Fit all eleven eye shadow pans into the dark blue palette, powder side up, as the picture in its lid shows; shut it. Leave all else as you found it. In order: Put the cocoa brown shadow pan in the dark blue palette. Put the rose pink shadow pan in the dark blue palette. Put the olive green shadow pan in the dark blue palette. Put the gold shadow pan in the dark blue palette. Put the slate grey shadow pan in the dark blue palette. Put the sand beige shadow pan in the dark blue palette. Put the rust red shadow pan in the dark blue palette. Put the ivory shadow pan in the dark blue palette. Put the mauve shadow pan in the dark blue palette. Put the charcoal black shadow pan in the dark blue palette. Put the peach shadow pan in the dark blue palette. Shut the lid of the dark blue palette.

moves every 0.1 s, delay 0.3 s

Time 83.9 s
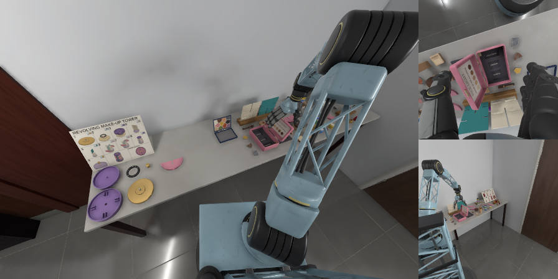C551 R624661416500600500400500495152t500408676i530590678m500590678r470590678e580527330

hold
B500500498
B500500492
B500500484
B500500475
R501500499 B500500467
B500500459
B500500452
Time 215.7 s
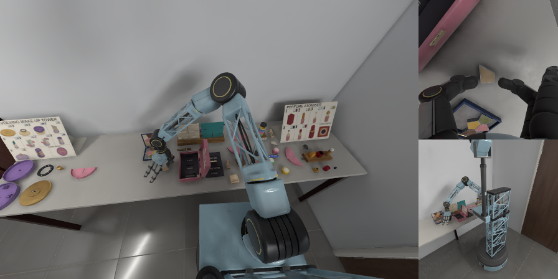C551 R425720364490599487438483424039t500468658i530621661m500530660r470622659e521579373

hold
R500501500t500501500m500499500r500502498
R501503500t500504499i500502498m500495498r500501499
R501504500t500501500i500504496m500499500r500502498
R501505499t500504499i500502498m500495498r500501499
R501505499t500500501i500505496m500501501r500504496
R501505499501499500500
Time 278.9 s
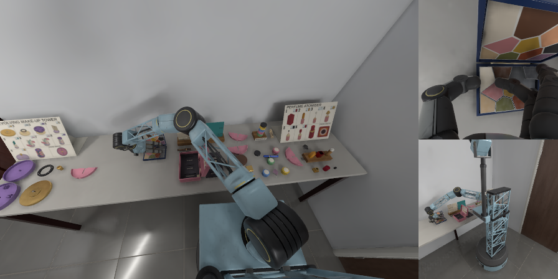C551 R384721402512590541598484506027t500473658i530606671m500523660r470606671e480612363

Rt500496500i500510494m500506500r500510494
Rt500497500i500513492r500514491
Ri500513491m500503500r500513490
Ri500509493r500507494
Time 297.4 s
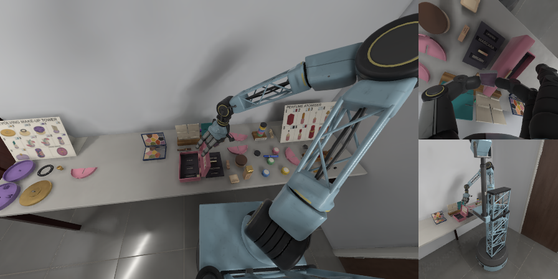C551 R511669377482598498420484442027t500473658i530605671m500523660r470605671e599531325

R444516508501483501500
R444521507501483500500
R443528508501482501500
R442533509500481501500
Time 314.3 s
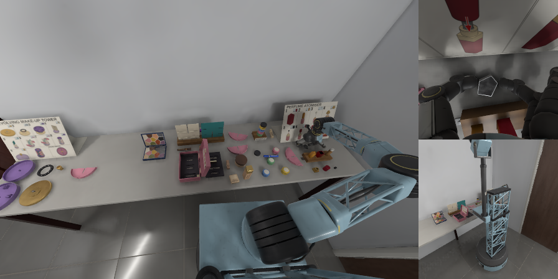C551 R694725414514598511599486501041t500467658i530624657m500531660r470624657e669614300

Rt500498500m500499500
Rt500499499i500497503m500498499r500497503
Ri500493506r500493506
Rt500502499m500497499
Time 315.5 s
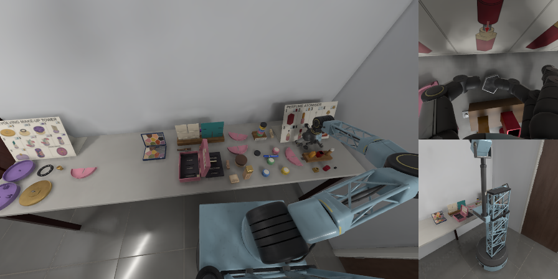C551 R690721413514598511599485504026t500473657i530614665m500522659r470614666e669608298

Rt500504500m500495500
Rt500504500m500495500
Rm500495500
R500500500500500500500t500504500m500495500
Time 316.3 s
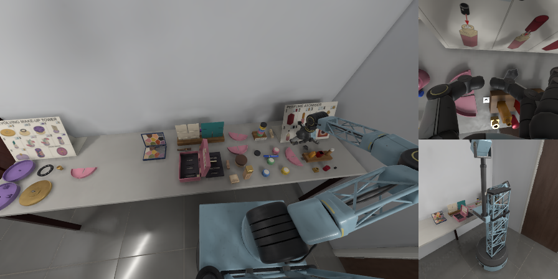C551 R673711410514598511598485512009t500481658i530625657m500513660r470623658e668599295

R501498500500504499500t500496499m500510500
R502495500500509499500t500492500m500513500
R504490500501517499500t500489500m500512500
R507486501501525498500t500488501m500512500
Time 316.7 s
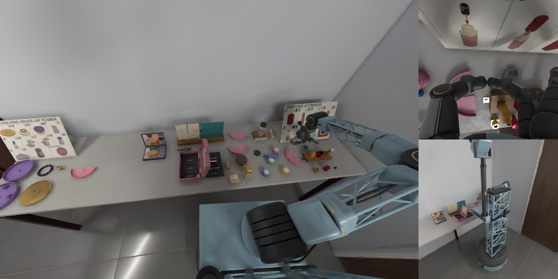C551 R673711410514598511598485512000t500485658i530625657m500508660r470623658e668599295

R508482501500532497500t500488500m500512500
R508481502500537497500t500488502m500511501e489484518
R508483501500540497500t500491501e489488519
R508486500500541497500e490492520
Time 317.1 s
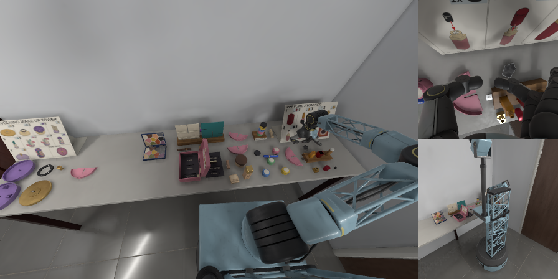C551 R675708410518598509598483490025t500475658i530625657m500524660r470623658e666595298

R505491501500540498500t500498499
R505494501500540498500m500501500
R505498500500540498500
R504499500500540498500
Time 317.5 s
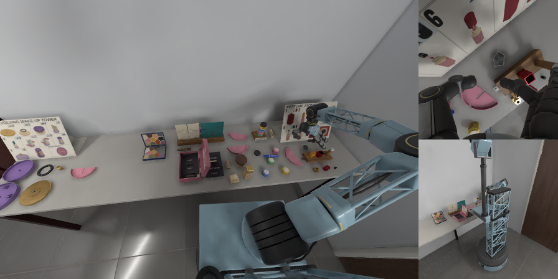C551 R678701410523597498578480441047t500464659i530625657m500534661r470623658e662590305

R504502500500540498500
R505504500500540498500
R506507500500540498500
R506510500501539497500e498515513
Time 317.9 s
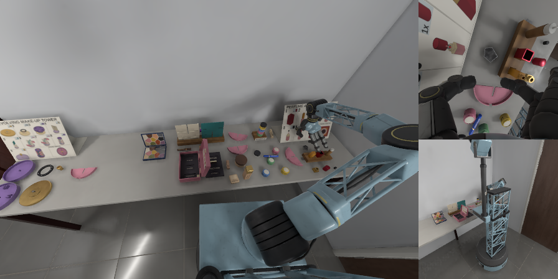C551 R680700410521597486534479408048t500464658i530625657m500535661r470623658e659590313

R508514500501539497500
R510518500501539497500
R515522500502539497500
R517526499502537497500
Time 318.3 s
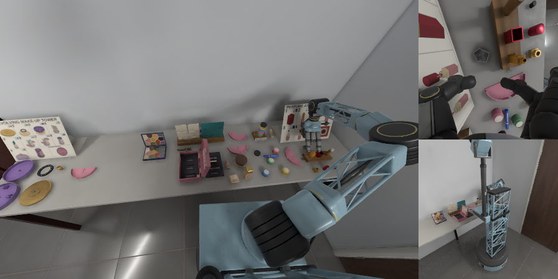C551 R682702409513596477479480404048t500464658i530625657m500535661r470623658e657594319

R519527498502532497500
R517526498501526497500
R513520498501518498500
R509513499501511498500
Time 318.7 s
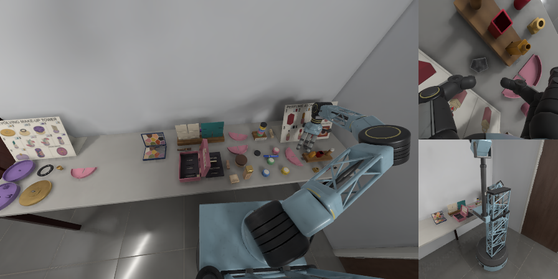C551 R688711409504597475431484429048t500464658i530625657m500535661r470623658e657602323

R504507500
hold
hold
hold
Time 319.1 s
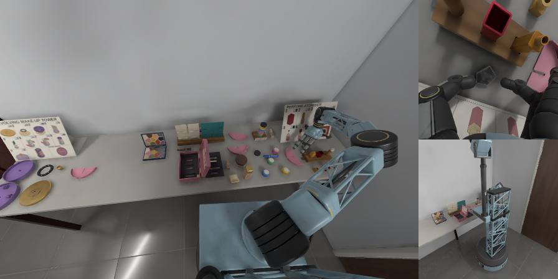C551 R693719409499597475414487451048t500464658i530625657m500535661r470623658e657609325

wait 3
R500500499
R500502499
R500504499500501500500
R500506500
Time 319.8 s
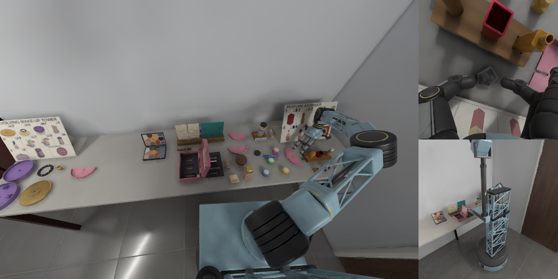C551 R693720409500597476413488452048t500464658i530625657m500535661r470623658e657610325

R501505500
R501505499
R500504499
R499504500
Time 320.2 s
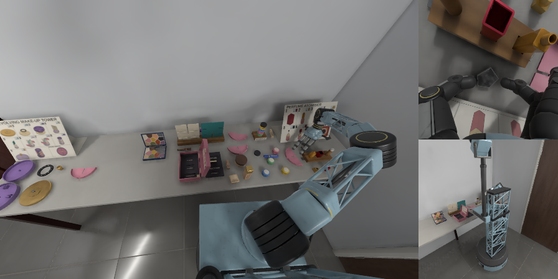C551 R693722408499597476413487453048t500464658i530625657m500535661r470623658e658611325

R499503501
R500503501
R500503501
R499503501
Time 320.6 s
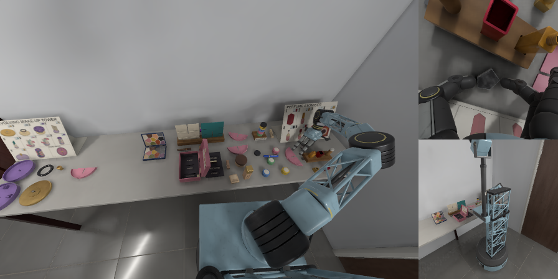C551 R693723408499597476413487453048t500464658i530625657m500535661r470623658e658612325

R499503501
R500499500t500499501
R500499499
hold
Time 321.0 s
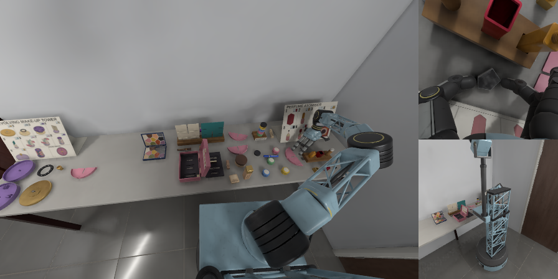C551 R693724409499597476413487453048t500464658i530625657m500535661r470623658e657613326

hold
hold
hold
hold
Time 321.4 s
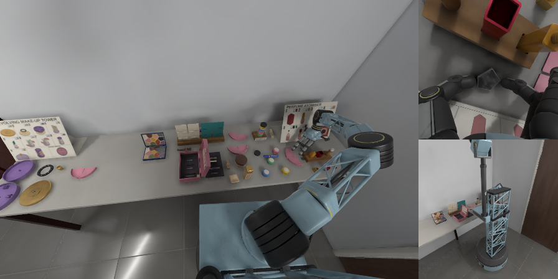C551 R694724409499597476413488452048t500463658i530625657m500535661r470623658e657612325

R500501500
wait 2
Rt500503500m500497500
Rt500504500m500495500
hold
Rm500499500
Rt500503500m500498499r500501499
Rt500504499i500494505m500495498r500498501
R498499500i500493506r500495504
R496495500i500492506r500495504
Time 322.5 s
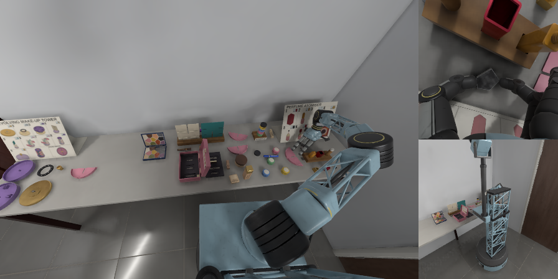C551 R694724409499597476413488453043t500466658i530625657m500532661r470623658e657612325

R489489499500498500500i500492506r500497502
R478480499500496500500i500492506
R463474498500493500500i500493505r500501499
R448469498500490500500i500493505
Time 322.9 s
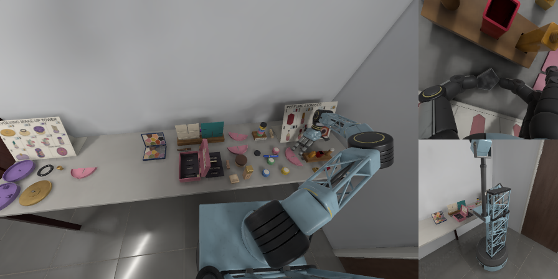C551 R693724409499597476413487452041t500467658i530618662m500531660r470615665e657612325

R438468497499488501500
R432469498499487501500
R430472498499486501500
R429474497499486501500e488469500
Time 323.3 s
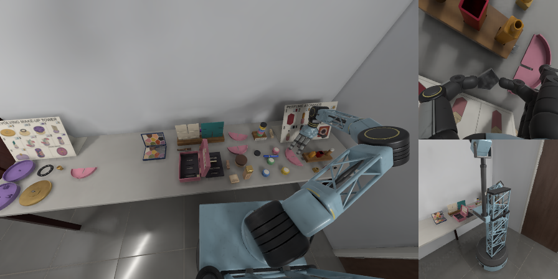C551 R680715408502597476417488445041t500467658i530609669m500531660r470610669e657600322

R428475497499486501500e487473503
R428477497499486502500e485476506
R428477498499486502500e482477510
R428478497498486501500e481479512
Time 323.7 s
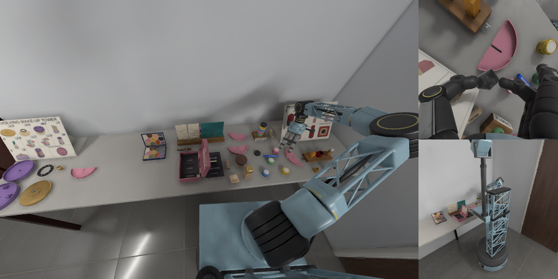C551 R652703407507597476430488430041t500467658i530607671m500531660r470610669e652584321

R427479497498486501500e479481515
R427480497499486501500e478483517
R427481497499486501500e477485518
R427481497499486501500e475486520
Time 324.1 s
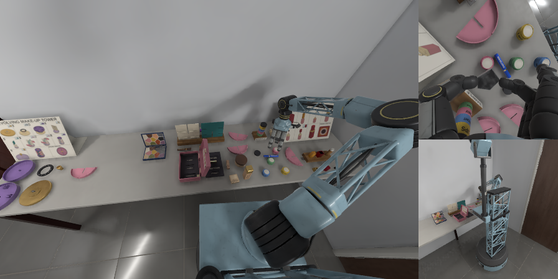C551 R628695406510597477443487419041t500467658i530607671m500531660r470610669e646574324

R427482497499486501500e473489522
R427482497499486501500e471490523
R427482496499486501500e469492525
R428483496499486500500e467493526
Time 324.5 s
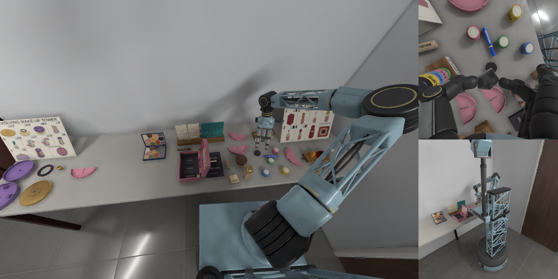C551 R599688405515597478460486410041t500467658i530607671m500531660r470610669e636567331

R428484496499486500500e465495527
R427485496499485500500e463497528
R427486496499485501500e460499529
R427487496499486501500e458500528
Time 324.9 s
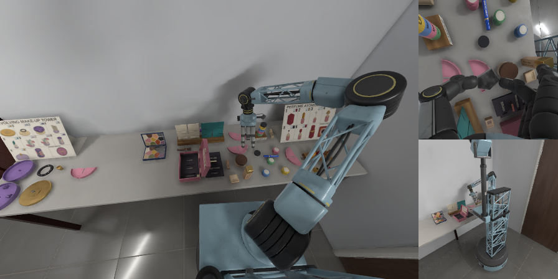C551 R566679404519596481481485403041t500467658i530607671m500531660r470610669e623563341

R427489496499486500500e455502528
R427491496499485500500e452504528
R426494496500485500500e450507528
R426497495500485500500e448509527
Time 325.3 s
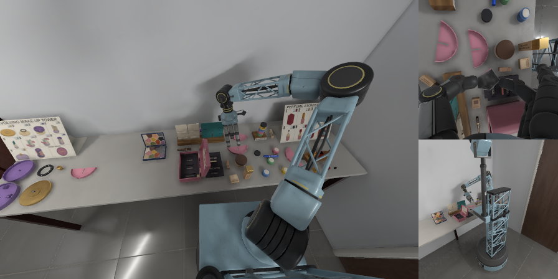C551 R536674402523596484501484401041t500467658i530607671m500531660r470610669e607562352

R427502495500485500500e445512526
R427507495500484501500e444515524
R428513495501484501500e443519522
R429518495501484501500e442521519
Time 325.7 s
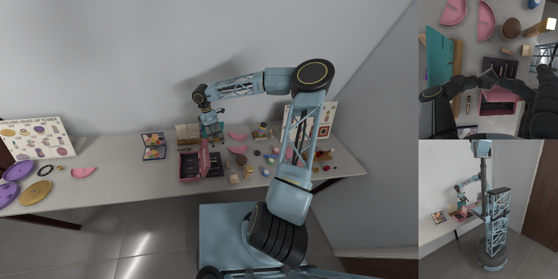C551 R507671401526596489521483404041t500467658i530607671m500531660r470610669e587565364

R431524495501484501500e442525517
R433529496501484501500e443528515
R435533497501484502500e444530512
R437536498502484502500e445532509
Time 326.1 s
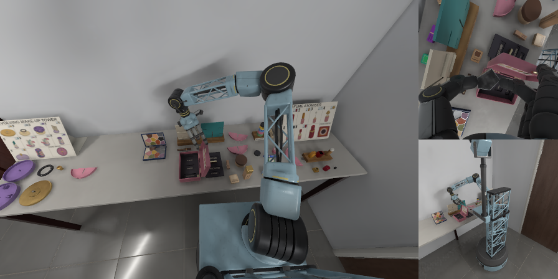C551 R481675399528596494539483410041t500467658i530607671m500531660r470610669e563572373

R438539500502484502500
R439541501501484502500
R441544503501485503500
R442545503501485503500
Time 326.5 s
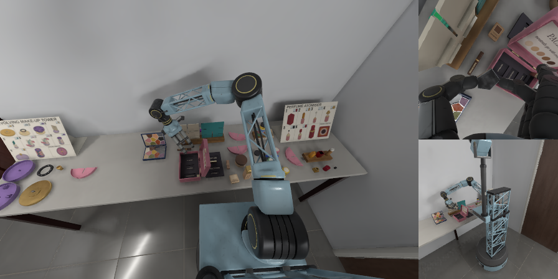C551 R451688398528596501561484422041t500467658i530607671m500531660r470610669e539584378

R448542504501487503500
R456538503501489502500
R469530503502492502500
R482521503502494502500
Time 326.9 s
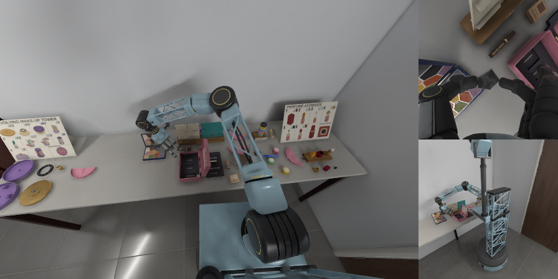C551 R430703399525596506574485435041t500467658i530607671m500531660r470610669e517599378

R492511502501497502500
hold
hold
hold
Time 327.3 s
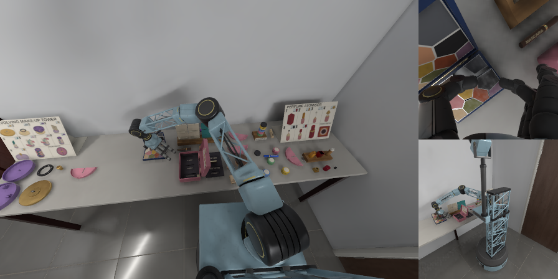C551 R412718400523597511584486447041t500467658i530607671m500531660r470610669e503610375

hold
hold
hold
hold
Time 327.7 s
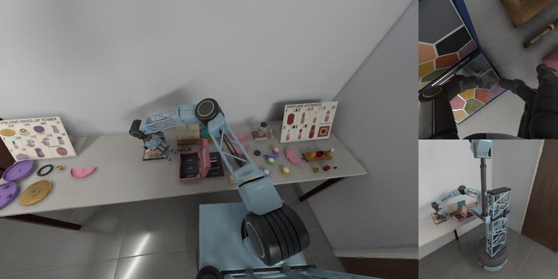C551 R412719400522597511584487448041t500467658i530607671m500531660r470610669e503610376

R500500500
R500502501499501499500
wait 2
R500501499
R500502500
R500504500
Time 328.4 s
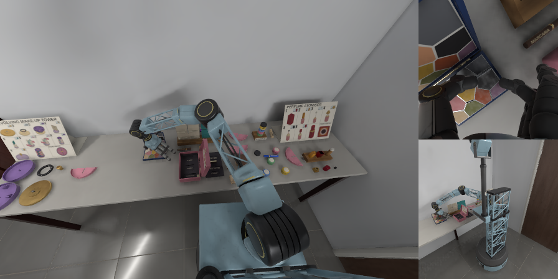C551 R412719400522597510584486447041t500467658i530607671m500531660r470610669e503611376

R500504500
R500504500
R500504500
R500504500
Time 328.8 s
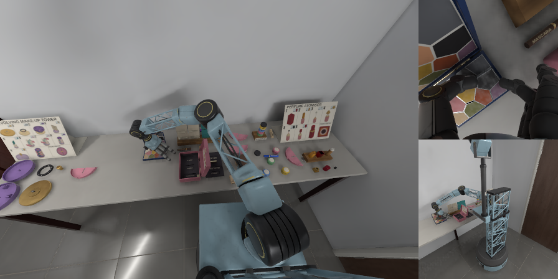C551 R412720400523597510584486447041t500467658i530607671m500531660r470610669e502612375

R500503500
R500499500
hold
hold
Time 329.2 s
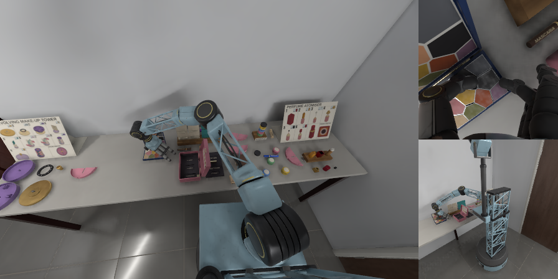C551 R412722400523597510584486447041t500467658i530607671m500531660r470610669e502613375

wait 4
R501499500
hold
R502499501
hold
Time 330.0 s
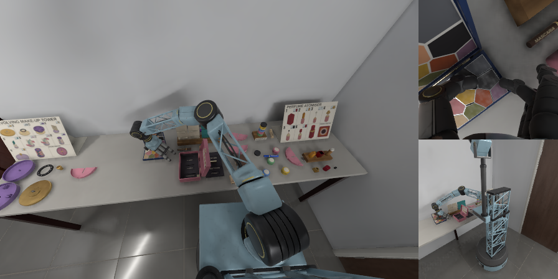C551 R412722400523597510584486447041t500467658i530607671m500531660r470610669e502613375

hold
hold
hold
hold
hold
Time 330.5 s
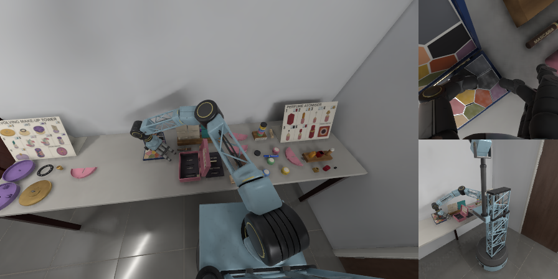C551 R412722401522597510584486447041t500467658i530607671m500531660r470610669e503612376

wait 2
Rt500501499m500498499r500502499
Rt500499500m500499500r500501500
Rm500501500
Rt500499500
Rt500499500m500502500
Rt500496500i500505497m500503501r500504497
Ri500511492m500502500r500508494
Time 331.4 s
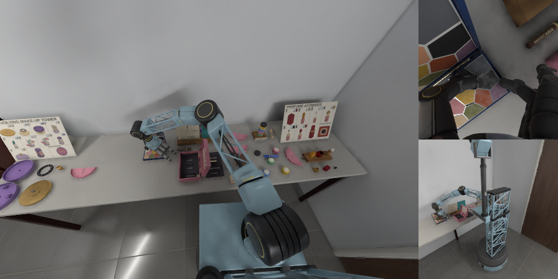C551 R412722401523597510584486447042t500467658i530607671m500532660r470611668e503612376

Ri500514490r500506495
Rr500506495
Rt500499501r500505496
R499498500t500499501
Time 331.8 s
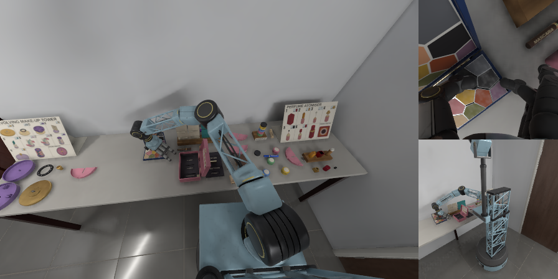C551 R412722401523597510584486447047t500464658i530611668m500534661r470612668e502612376

R498494500500499501500
R492488500499496504500i500500499r500505496
R484480499498493508500i500502498r500505496
R473475500496489514500i500504497r500505496
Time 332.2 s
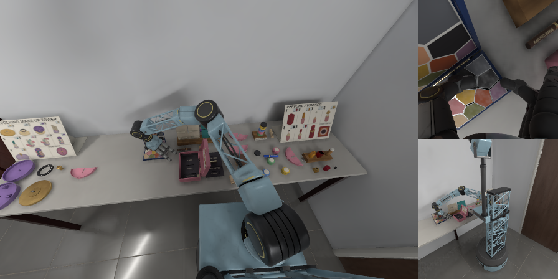C551 R412722401522597510584486447048t500464658i530622660m500534661r470614666e503612376

R462472501494486520500i500505496r500505495
R454474504491484525500i500504496r500505496
R448479506489485527500
R449488508488487526500
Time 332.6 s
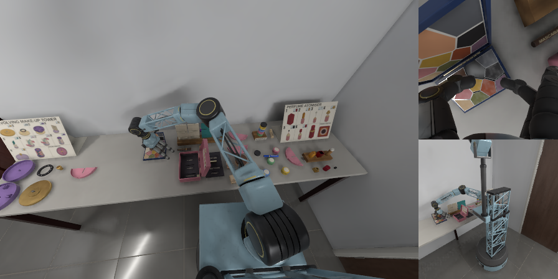C551 R405715400511599509589494455048t500463659i530621661m500534661r470620661e506609376

R454496508489490524500r500504496
R466502507491493519500
R478505505494496513500
R488504503496498508500r500504496
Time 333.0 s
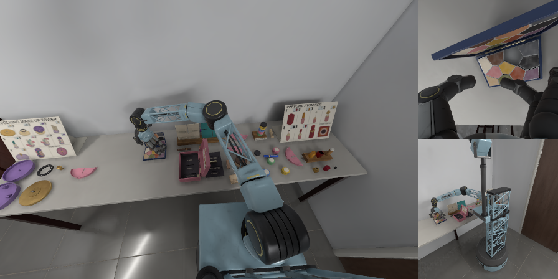C551 R387706401482598497594517472048t500463659i530624657m500534661r470622660e511618379

Rr500503497
R500500500
hold
hold
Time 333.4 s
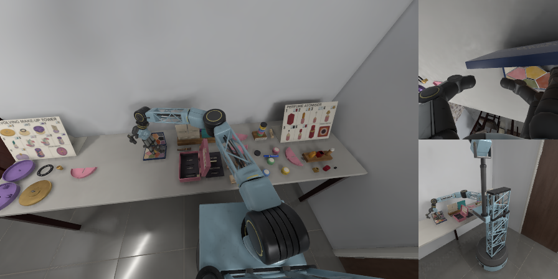C551 R374707404461591483591535478048t500463659i530624657m500534661r470621660e510629379

Rr500503497
R500500500
hold
Rr500503497
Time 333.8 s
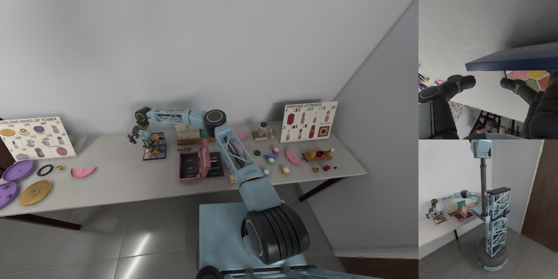C551 R374707404460590483590536477048t500463659i530624657m500534661r470621661e511630380

hold
Rr500503497
Rr500506494
R501500498
R501500496
R501500495
R501499495
R501499494
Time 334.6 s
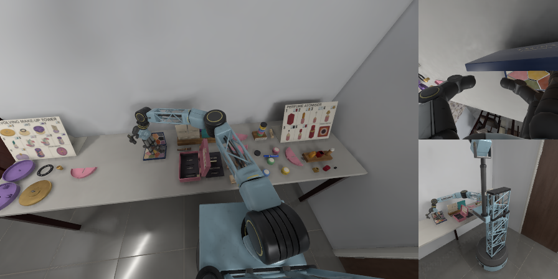C551 R374707404460590483590536477048t500463659i530624657m500534661r470618663e511630380

R501499494
R501500494
R501500495
R501500495
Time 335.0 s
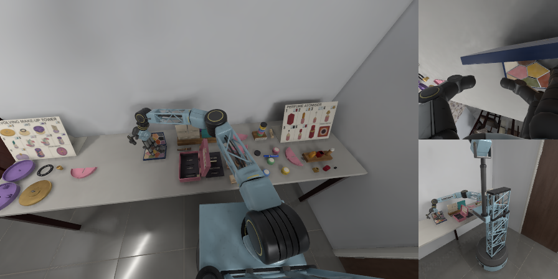C551 R374707401460590483590536477048t500463659i530624657m500534661r470619662e512630380

R501499495
R501500495
R501499495
R501500494
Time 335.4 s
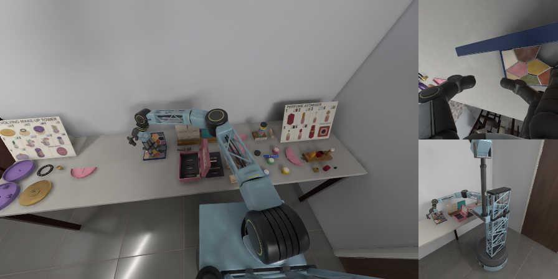C551 R375707399460590483590536477048t500463659i530624657m500534661r470619662e513629380

R501500494
R501500495
R501499496
R501499495
